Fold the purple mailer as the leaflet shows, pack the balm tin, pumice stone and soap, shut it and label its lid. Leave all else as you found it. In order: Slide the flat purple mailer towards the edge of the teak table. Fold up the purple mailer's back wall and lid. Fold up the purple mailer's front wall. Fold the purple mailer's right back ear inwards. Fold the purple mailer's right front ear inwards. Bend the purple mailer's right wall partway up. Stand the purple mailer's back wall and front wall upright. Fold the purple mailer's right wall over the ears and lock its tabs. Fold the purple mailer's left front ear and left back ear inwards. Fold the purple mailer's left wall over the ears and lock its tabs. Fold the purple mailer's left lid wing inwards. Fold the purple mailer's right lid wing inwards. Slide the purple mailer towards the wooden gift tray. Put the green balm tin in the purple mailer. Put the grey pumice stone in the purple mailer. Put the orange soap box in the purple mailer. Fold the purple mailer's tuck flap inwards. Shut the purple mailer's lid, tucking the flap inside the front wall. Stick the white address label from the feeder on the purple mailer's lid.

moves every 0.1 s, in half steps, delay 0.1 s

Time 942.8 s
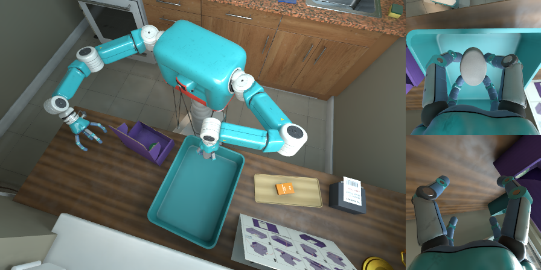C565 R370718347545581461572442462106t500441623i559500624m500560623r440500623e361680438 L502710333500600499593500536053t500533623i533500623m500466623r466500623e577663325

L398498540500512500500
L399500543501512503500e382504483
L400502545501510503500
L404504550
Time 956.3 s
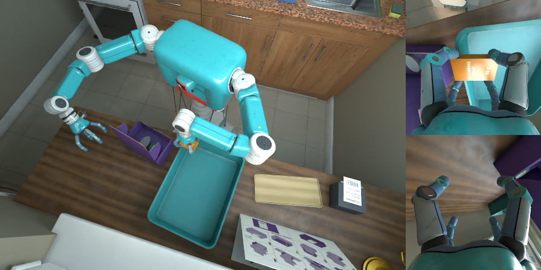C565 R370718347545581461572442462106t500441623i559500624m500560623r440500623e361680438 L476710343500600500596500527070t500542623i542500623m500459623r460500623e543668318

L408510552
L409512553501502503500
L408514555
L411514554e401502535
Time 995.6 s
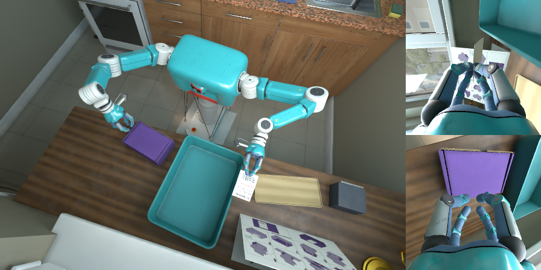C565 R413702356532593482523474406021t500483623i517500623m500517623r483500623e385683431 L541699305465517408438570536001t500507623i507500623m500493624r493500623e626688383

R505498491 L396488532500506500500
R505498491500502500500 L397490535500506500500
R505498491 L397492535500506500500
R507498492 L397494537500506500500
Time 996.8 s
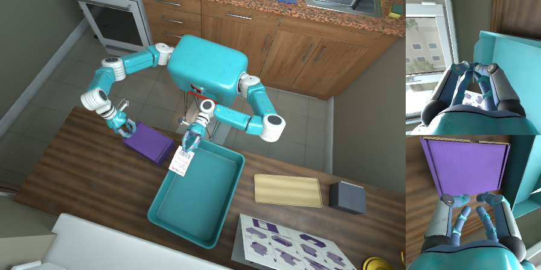C565 R416703350532593482521474406021t500483623i517500623m500517623r483500623e391683426 L478700331454514412442570542001t500507623i507500623m500493624r493500623e572686349

R507498492498502499500 L409514562496504503500e386506504
R507498492 L411514563e389508512
R505500491 L411514563497504501500e394512519
R507498492 L412514561496504503500e395512529
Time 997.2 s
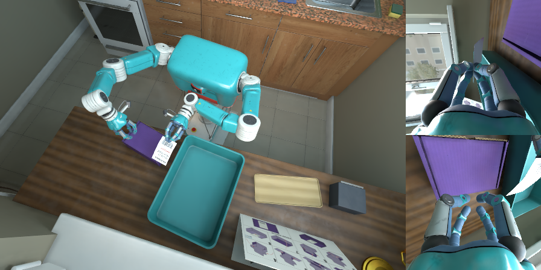C565 R417703348533593481520473406021t500483623i517500623m500517623r483500623e393683424 L458704344452512413442570542001t500507623i507500623m500493624r493500623e547688350

R507498492 L412514561496504503500i491500496m500508496r511500494e401514535
R505498491500502500500 L411514563496504503500e403514543
R506498489 L411516563497504501500e409514550
R506496494 L415512559496504503500e419514552
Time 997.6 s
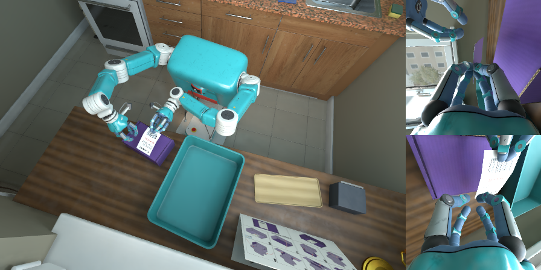C565 R418703345532593481519473406021t500483623i517500623m500517623r483500623e395683422 L439707357450509414442570542001t500507623i507500623m500493624r493500623e525690358

R504496497 L449506538
L483502514
L500498500500502500500
hold
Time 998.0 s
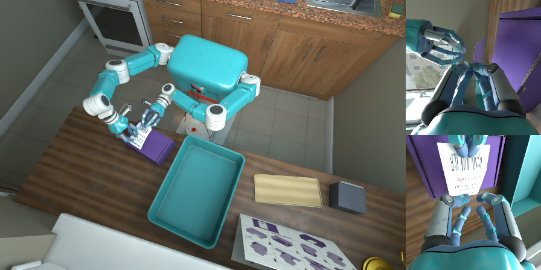C565 R419703344532593481519473406021t500483623i517500623m500517623r483500623e397682421 L429709363448508415442570542001t500507623i507500624m500493624r493500623e513692365

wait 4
R501496503
hold
hold
R506522506 L502506501504500497500
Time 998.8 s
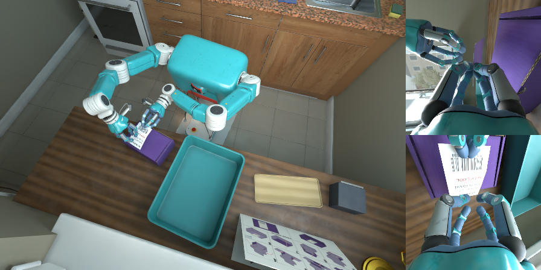C565 R418703344532593480519473406021t500483623i517500623m500517623r483500623e397682421 L429709363448508415442570542001t500507623i507500624m500493624r493500623e514692365

R510548508501500503500 L502514501505500496500
R507558508 L502520501506500497500
R507550508e474520511 L504520502506500497500t500493496i491500495r512500493
R506540506 L504516502507500495500
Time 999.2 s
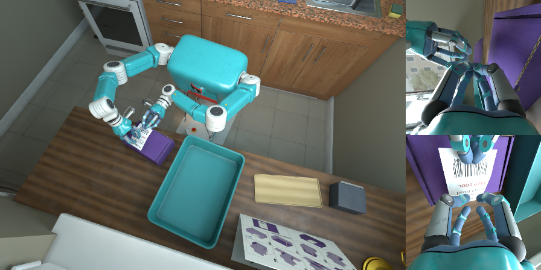C565 R420713346531593481519474405021t500483623i517500623m500517623r483500623e391688424 L430713363448513415444569545001t500507623i507500624m500493624r493500623e514695364

R503532504 L501512503507500495500
R502532501 L500510500510500494500
R500530500 L500508500511500492500
R499530502 L502506501510500494500
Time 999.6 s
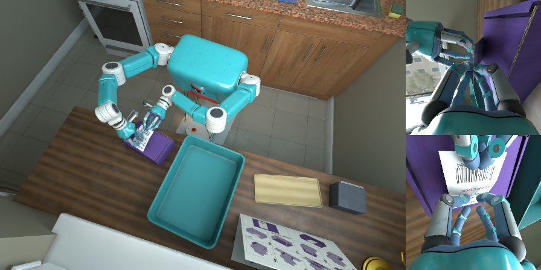C565 R420720346531593481519474405021t500483623i517500623m500517623r483500623e388690424 L430716363449519416446569549001t500507623i507500623m500493624r493500623e514696364

R499528502 L501506503510500494500
R500516500
hold
Rt500499501 L500500500
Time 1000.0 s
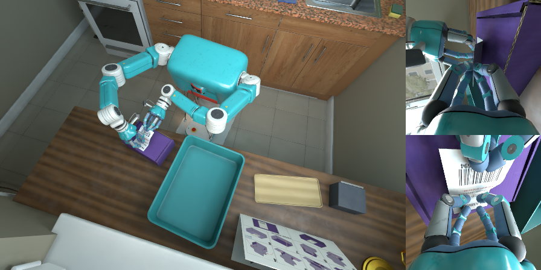C565 R420725346532593481519474405020t500484622i517500623m500517623r484500623e387693425 L430718363450527418449568553001t500507623i507500623m500493624r493500623e514697363

Rr499500501
hold
hold
Lt500496498i495500498m500504498r506500497
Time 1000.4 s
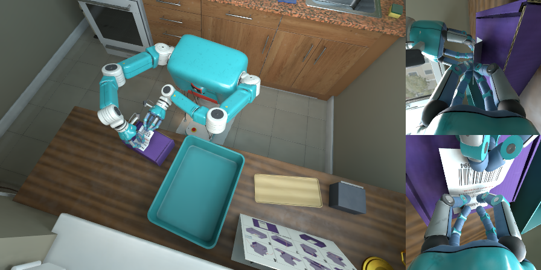C565 R420725346532593481519474405019t500484623i517500623m500517623r484500623e387693425 L430718363450527418449568553001t500507623i507500623m500493624r493500623e514697363

Rt500498501r498500501 Lt500500499i499500500m500501500r501500500
Lt500502500i502500500m500498500r498500500
Rt500498502 Lt500503500i503500500m500497500r497500500
Lt500504500i504500499m500496499r495500500
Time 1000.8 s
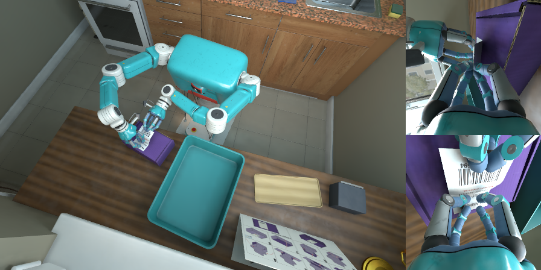C565 R420725346532593481519474405019t500484623i517500623m500517623r484500623e387693425 L430718363450527418449568553004t500508622i509500624m500491624r492500623e514697363

Rt500497502 Lt500509500i509500499m500491499r491500500
Rr497500501 Lt500511501r489500501
Lt500513502i506500500m500495500r487500502
Lt500513503r486500503
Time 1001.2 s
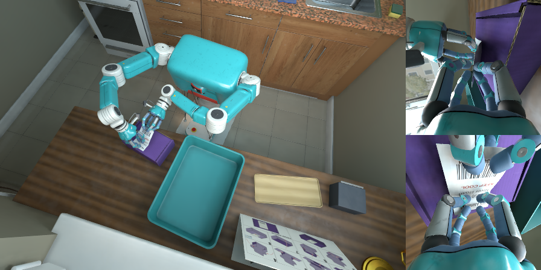C565 R420725346532593481519474405019t500484623i517500623m500517623r484500623e387693425 L430718363450527418449568553013t500510620i515500623m500484623r491500620e514697363

Lt500514504r485500504
Rt500496501 Lt500514505r485500505
Rr497500502 Lt500504502i494500498m500507497r497500502
Lt500496499i487500494m500513493r507500497
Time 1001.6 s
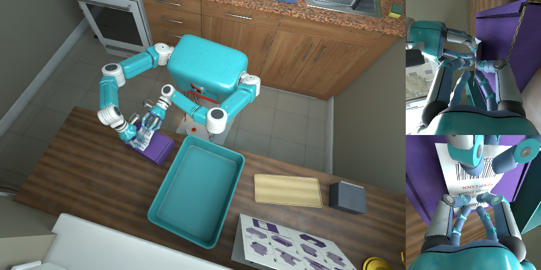C565 R420725346532593481519474405019t500484623i517500623m500517623r484500623e387693425 L430718363450527418449568553022t500520623i516500623m500484623r484500622e514697363

Rt500496502 Lt500487495i483500492m500517491r515500493
Rt500496502r496500502 Lt500486493i484500490m500516490r518500490
Lt500491496i489500493m500511494
Rt500495502 L504496509t500496499i492500496m500508496r509500495e498492504
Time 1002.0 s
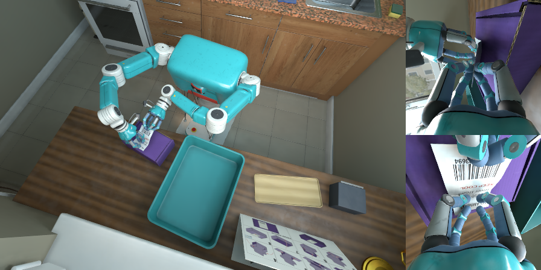C565 R420725346532593481519474405020t500484623i517500623m500517623r484500623e387693425 L430718363450527418449568553003t500509619i507500618m500494618r492500619e514697363

Rr495500502 L511494517t500500501i497500499m500504499r504500498
L515490527t500503502i499500500m500502500r502500500
L518486533i501500500m500501500r501500500
R499506502 L523478542t500504502i502500501m499500500r499499501
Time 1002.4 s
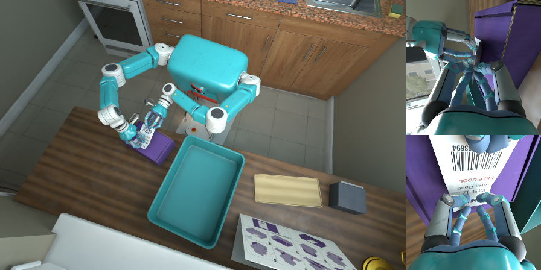C565 R421725346532593481519474405020t500483623i517500623m500517623r484500623e387693425 L432718366450527418449568553004t500510620i508500620m500493620r491500620e514696364

L529470550t500504502i503500501m500499500r498499501e494478511
L524474540t500504501i503500501m500498500r497499501
Rr497500501 L511488517t500505502i503500502m500498501r496499502
Li503500501m500498501r495499502
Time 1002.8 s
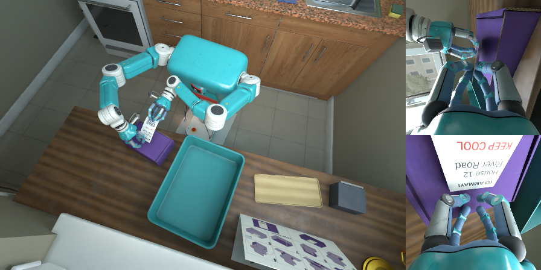C565 R421725346532593480519474406021t500483623i517500623m500517623r483500623e387693425 L437714374450527418449568553008t500512621i511500621m500491620r491500620e513693365

Li503500501m500496502r495499502
Rt500497501 Lr496499501
R499498502 Lt500502501i498500499m500501500r499499500
R497490501 Lm500502499r499499500
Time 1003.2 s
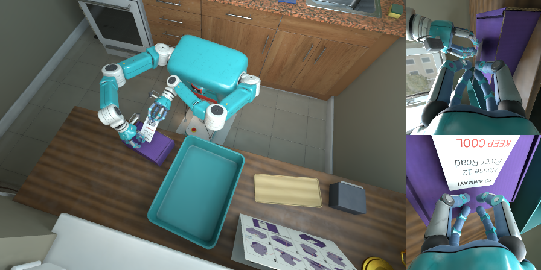C565 R421725346532593481519474406021t500483623i517500623m500517623r483500623e387693425 L437714374450527418449568553012t500513621i513500622m500488622r490500621e513693365

R498480499r498500501 Lt500500501i497500499m500503499r500499500
R500472500t500501500r501500500 Lr500499501
R502470501t500503499r502500499 Lt500499500r500499501
R500472500 Li498500500m500502500r501499500
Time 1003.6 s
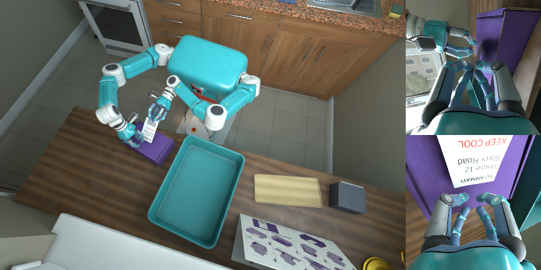C565 R420721346531593481519474405022t500481624i517500623m500517623r481500624e388691424 L437714374450527418449568553009t500513622i511500621m500490621r490500621e513693365

R500474500r502500499 Lt500499499r502499499
R500474500 Lr502499499
R500472500498500499500 Lr502499500
R500472500 Lr502499500
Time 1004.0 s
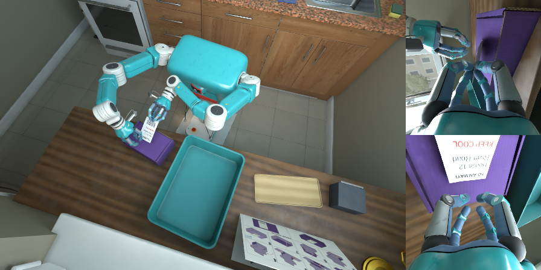C565 R420715345532593480519474406021t500483623i517500623m500517623r483500623e390689423 L437714374450527418449568553008t500513622i509500621m500492621r490500621e513693365

R499482502 Lr502499500
R501492503 Lr502499499
Lr502499499
Lr502499499
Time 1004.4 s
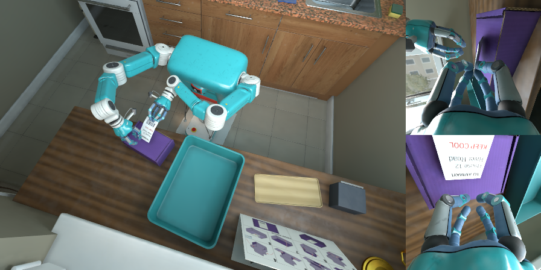C565 R420714345532593480519473406021t500483623i517500623m500517623r483500623e391688423 L437714374450527418449568553008t500513622i509500621m500491621r490500621e513693365

Lt500498499m500501499r501500499
L500492500496498507500i498500499m500502499r502500499
L497484496490498515500
L493486487488498514500
